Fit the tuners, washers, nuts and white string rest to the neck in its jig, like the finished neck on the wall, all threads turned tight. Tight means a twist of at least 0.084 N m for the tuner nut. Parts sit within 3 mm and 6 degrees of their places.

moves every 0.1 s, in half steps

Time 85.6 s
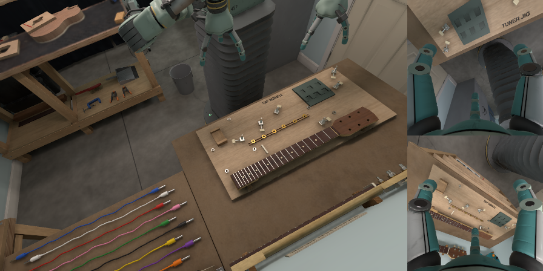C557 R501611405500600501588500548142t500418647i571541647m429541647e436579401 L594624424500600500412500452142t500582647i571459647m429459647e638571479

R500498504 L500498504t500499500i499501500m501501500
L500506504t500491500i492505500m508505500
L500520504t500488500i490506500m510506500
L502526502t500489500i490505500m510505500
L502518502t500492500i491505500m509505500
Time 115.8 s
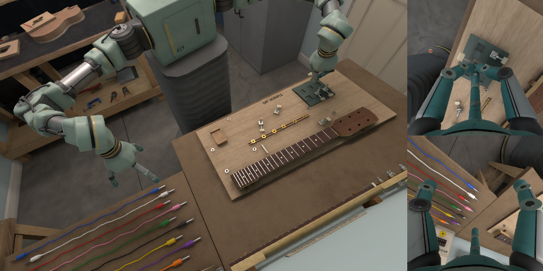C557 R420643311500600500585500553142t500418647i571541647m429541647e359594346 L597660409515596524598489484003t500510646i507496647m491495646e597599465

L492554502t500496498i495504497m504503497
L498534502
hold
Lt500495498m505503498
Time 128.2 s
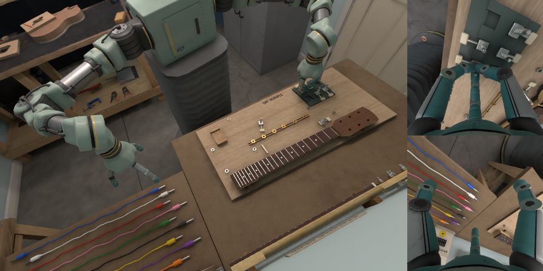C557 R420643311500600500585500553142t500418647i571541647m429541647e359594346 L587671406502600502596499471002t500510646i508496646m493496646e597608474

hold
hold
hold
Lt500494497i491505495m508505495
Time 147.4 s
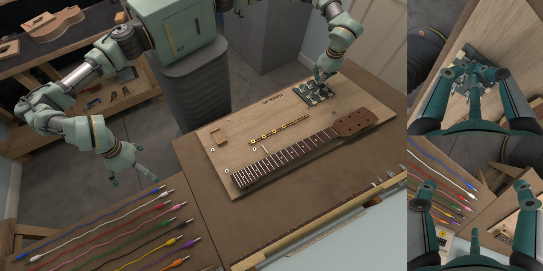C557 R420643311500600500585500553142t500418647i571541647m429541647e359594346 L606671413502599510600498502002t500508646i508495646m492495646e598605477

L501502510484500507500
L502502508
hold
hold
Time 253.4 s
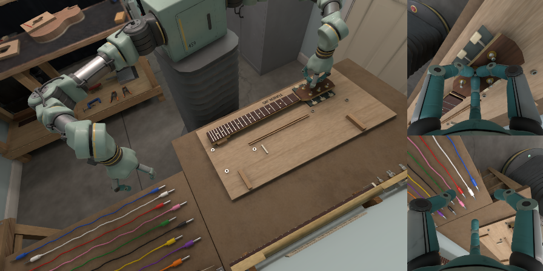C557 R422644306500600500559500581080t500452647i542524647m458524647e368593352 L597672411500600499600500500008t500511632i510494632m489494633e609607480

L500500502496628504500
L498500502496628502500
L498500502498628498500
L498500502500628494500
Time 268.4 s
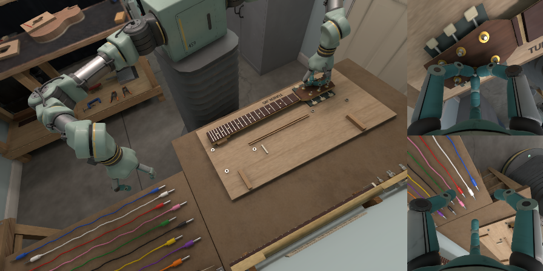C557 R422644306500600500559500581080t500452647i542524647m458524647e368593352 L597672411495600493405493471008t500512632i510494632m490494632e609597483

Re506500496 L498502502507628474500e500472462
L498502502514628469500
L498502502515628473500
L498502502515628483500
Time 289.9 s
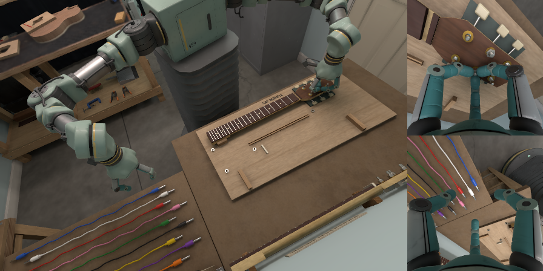C557 R422644306500600500559500581080t500452647i542524647m458524647e368593352 L601672400500600500505500600008t500512632i510494631m490494632e608609471

L500500502500584502500
L500500502500614500500t500496498i494503497m506503497
L500500502500626498500t500495497i493503496m506503496
L500500502502628498500i493504495m507504495
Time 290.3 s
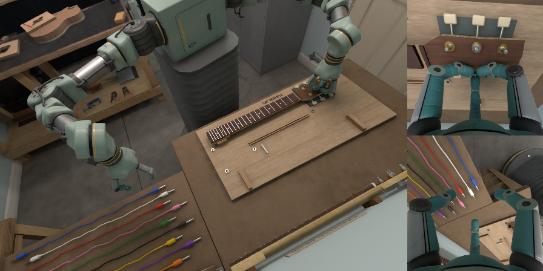C557 R422644306500600500559500581080t500452647i542524647m458524647e368593352 L601671400500600500564500577008t500512632i510494632m490494632e608607471

L500500502502628498500t500494497i492504495
L500500502502628500500t500494496i491505494m508505494
L500500502500630502500
L500500502498630504500
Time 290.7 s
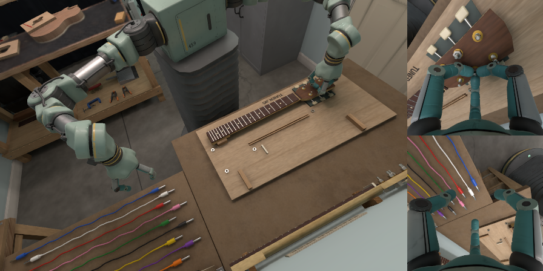C557 R422644306500600500559500581080t500452647i542524647m458524647e368593352 L601671400500600501599500512008t500512632i510494632m490494632e608603470

L500500502498628506500
L500500502496628506500
L500500502498628504500
L500500502498630502500
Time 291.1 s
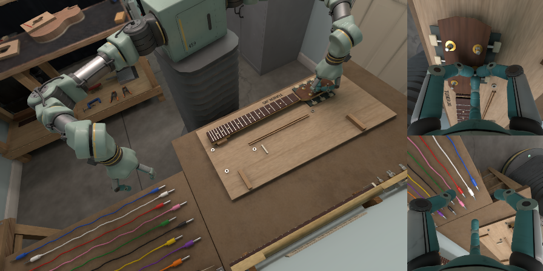C557 R422644306500600500559500581080t500452647i542524647m458524647e368593352 L601672400498600500581502441008t500512632i510494632m490494632e609600470

L500500502500628498500
L500500502502628496500e499474482
L498500502504628494500
L498500502504630496500
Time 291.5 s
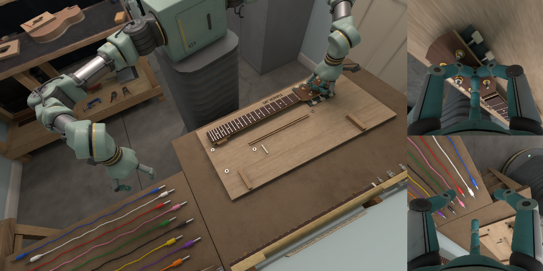C557 R422644306500600500559500581080t500452647i542524647m458524647e368593352 L601672400501600503518502402008t500512632i510494632m490494632e609596468

L500500502504628498500
L500500502500628506500i490505492
L500500502497628510500
L502500502493628514500
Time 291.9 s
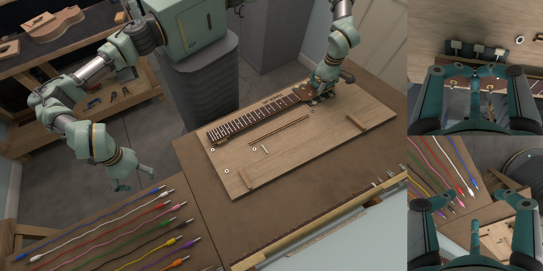C557 R422644306500600500559500581080t500452647i542524647m458524647e368593352 L601672400500600502446502416008t500512632i510494632m490494632e608593467

L502500502493628514500
L500500502493628510500
L500500502496628504500
L498500502498630496500
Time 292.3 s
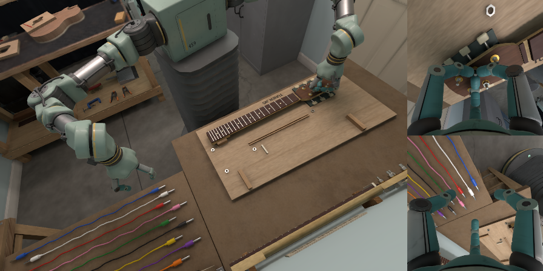C557 R422644306500600500559500581080t500452647i542524647m458524647e368593352 L601672400496600501403496476008t500512632i510494632m490495632e609592467

L498500502502630492500m507506495
L498500502505630490500
L498500502504628492500
L500500502504628498500
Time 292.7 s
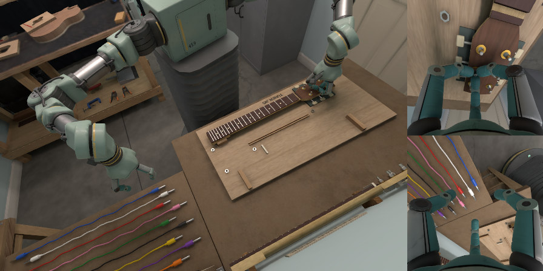C557 R422644306500600500559500581080t500452647i542524647m458524647e368593352 L601672400503600503413501550008t500512632i510494632m490495633e608588464

L500500502502620504500
L500500502502586506500
L500500502500546504500
hold
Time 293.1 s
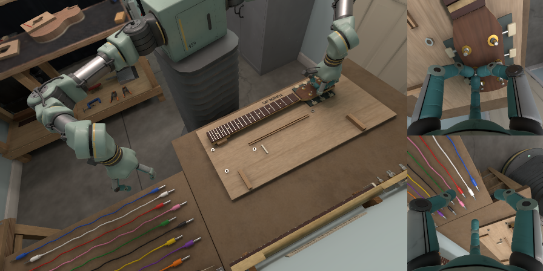C557 R422644306500600500559500581080t500452647i542524647m458524647e368593352 L601672400502600503445498584008t500512632i510494632m490495632e608586464

hold
hold
L500498502t500495497i492504494m505504496
L500494502500490500500t500498499i497501498m502502499
L500490502500450500500t500501500i501500500m499500500
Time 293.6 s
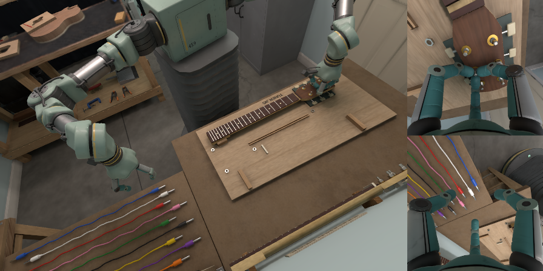C557 R422644306500600500559500581080t500452647i542524647m458524647e368593352 L601672400502600503444498583008t500512632i510494632m490495633e608586464

L500488502498404498500t500502500i502499500m498499500e500502500
L500488502496368498500e502508504
L500494504496356496500e502512504
L500496504498352498500t500501500m499499500
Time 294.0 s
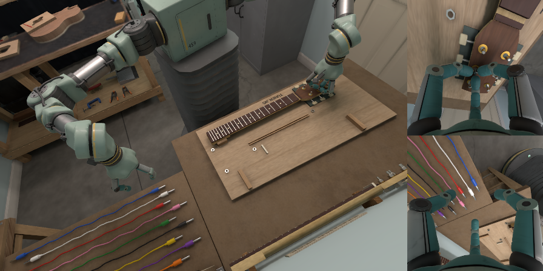C557 R422644306500600500559500581080t500452647i542524647m458524647e368593352 L601670400501600503403500524012t500514632i512493632m488494633e608587465

L500498504498352498500
L500498502498352498500i501499501m500499500
L500498502498352498500
L500498502500352498500
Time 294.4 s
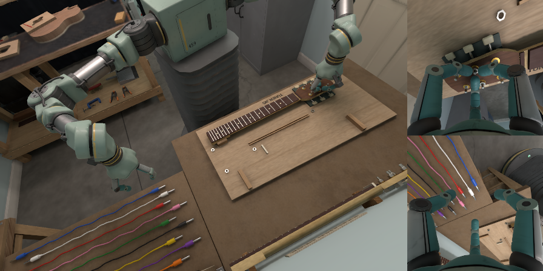C557 R422644306500600500559500581080t500452647i542524647m458524647e368593352 L601670400500600502419501441013t500514632i512493633m488493633e608590466

L500498502500352498500
L500498502500352498500
L500498502500352498500
L500498504500352498500
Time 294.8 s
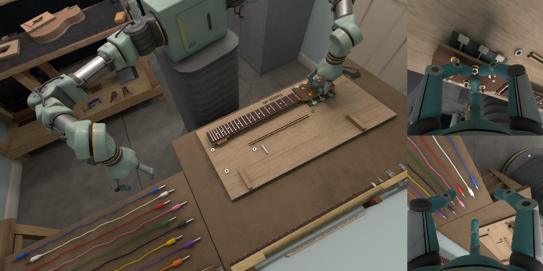C557 R422644306500600500559500581080t500452647i542524647m458524647e368593352 L601670400499600502494502400013t500514632i513493633m488493633e609594468

L500498504502352498500
L500498502502352498500
L500498502502352498500
L500498502502352498500e500514500
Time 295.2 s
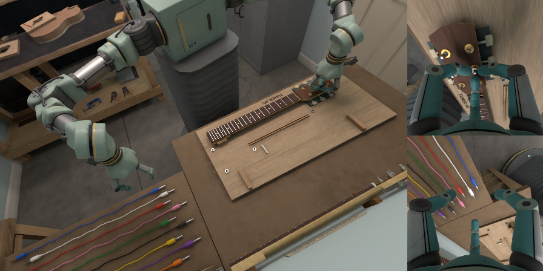C557 R422644306500600500559500581080t500452647i542524647m458524647e368593352 L601670400498600502572503431013t500514632i513493633m488493633e609598469

L500498502502352498500
L500498502502352500500
L500496502502352500500
L500498504504352500500
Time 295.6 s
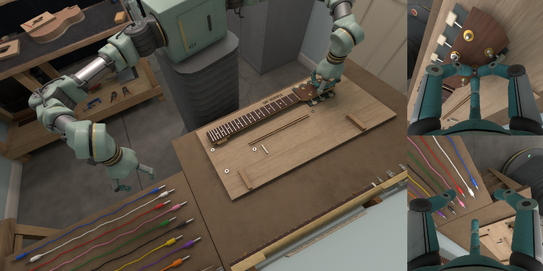C557 R422644306500600500559500581080t500452647i542524647m458524647e368594352 L601670400497600501599503511013t500514632i513493633m488493633e609601470

L500500504504352500500
L500502502504352500500
L500504502504360500500
L500506502504400500500
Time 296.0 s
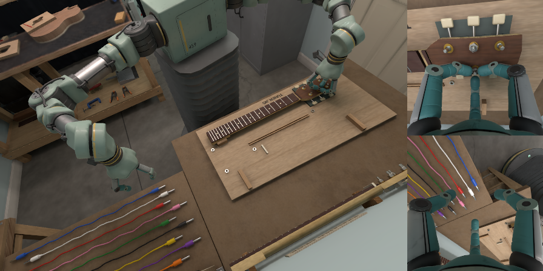C557 R422644306500600500559500581080t500452647i542524647m458524647e368594352 L601671400496600501557502582013t500514632i513493633m488493633e608605470

L500508502502446500500t500496500i496502500m504502500
Lt500495500i496503500
Li495503500m504503500
Lt500500499i499501499m501500499
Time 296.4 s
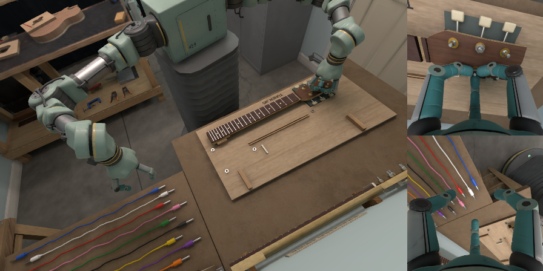C557 R422644306500600500559500581080t500452647i542524647m458524647e368594352 L601672400496600501545501589008t500512633i511494634m490494633e608607470

Lt500498498i495503496m504502497
Lt500497497i495503495m505503496
L500500502500508498500
L498500502502544494500m504502497
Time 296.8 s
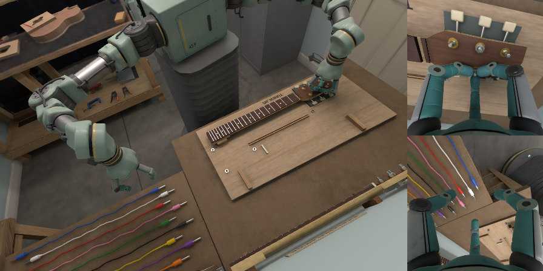C557 R422644306500600500559500581080t500452647i542524647m458524647e368594352 L601672400497600501547501588008t500512632i511494633m490494632e608607470

L498500502505584490500m504503497
L498500502507616490500t500496498i494503496m505503496
L498500502506626494500i493504496m506504496
L500500504502628502500t500495497i492504495
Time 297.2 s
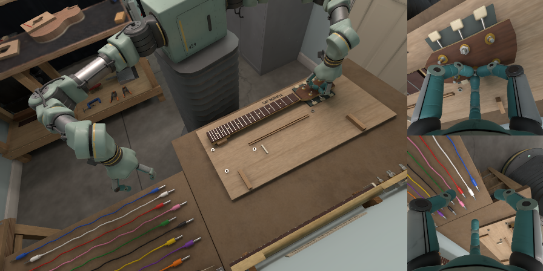C557 R422644306500600500559500581080t500452647i542524647m458524647e368594352 L601672400503600504590495543008t500512632i511494632m490495632e608604468

L500500504499628510500t500494496m507504495
L502500504493628516500t500493496i491505494m508505495
L502500504491628520500m508505494
L502500504489628517500
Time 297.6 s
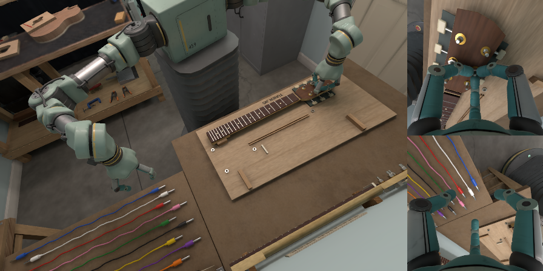C557 R422644306500600500559500581080t500452647i542524647m458524647e368594352 L601672400496600501595504470008t500512632i511494633m490494632e609601469

L502500502491628510500e500482498
L500500502496628500500
L498500502500628492500
L498502502505628486500
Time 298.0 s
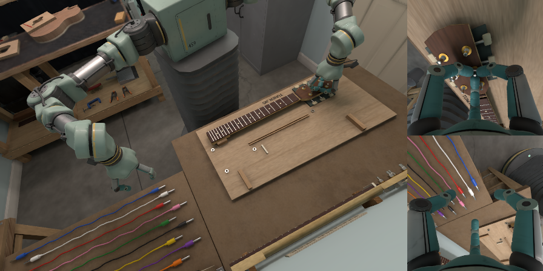C557 R422644306500600500559500581080t500452647i542524647m458524647e368593352 L601672400497600502548503413008t500512632i510494633m490494633e609597468

L498500502507628486500
L500500502506628492500
L500500502506628500500
L502500502499628512500
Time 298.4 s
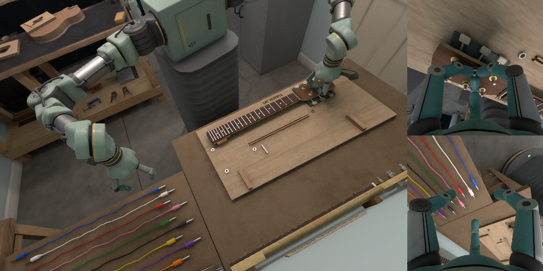C557 R422644306500600500559500581080t500452647i542524647m458524647e368593352 L601672400504600505476506403008t500511632i510494633m490494633e608593465

L502500502493628520500
L502500502489628523500
L502502502489628521500
L502502502491628512500
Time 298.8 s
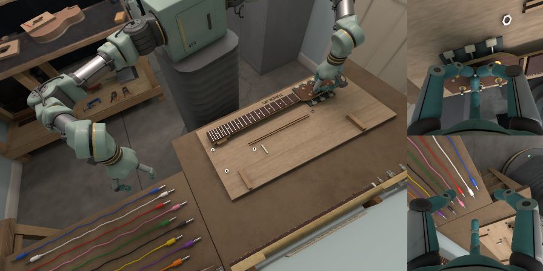C557 R422644306500600500559500581080t500452647i542524647m458524647e368593352 L601672401494600501416495446008t500512633i510494632m490494632e609592467

L500502502494628502500
L498500500500628492500
L498502500505628486500
L498502500509630486500
